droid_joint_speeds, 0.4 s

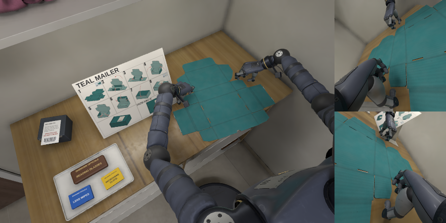R joints 45 38 -29 49 90 -73 -77, 624 -353 17, 7 12 -99, 47 87 14, 30, tips 16 16 107, 16 78 107, 6 43 75, -10 40 66, -21 39 60. L joints 53 11 -52 55 75 -55 -47, 644 -2 17, 5 -13 -99, -37 92 -14, 29, tips 16 -16 107, 16 -78 107, 6 -43 74, -10 -40 66, -22 -39 59. Torso joints 759. Base. Camera 145 311 870, 47 -19 -86, -39 -92 -1

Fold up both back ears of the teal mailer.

[-0.02, -0.04, 0.01, -0.08, -0.01, 0.04, -0.08, 0.70, 0.000, 0.000, 0.000, 0.000, 0.000, 0.000, 0.000, 0.000, 0.000, 0.000, 0.000, 0.000, 0.000, 0.000, 0.000, -0.04, -0.03, 0.02, -0.08, 0.02, 0.05, -0.09, 0.70, 0.000, 0.000, 0.000, 0.000, 0.000, 0.000, 0.000, 0.000, 0.000, 0.000, 0.000, 0.000, 0.000, 0.000, 0.000, 0.000, 0.000, 0.000, 0.000]
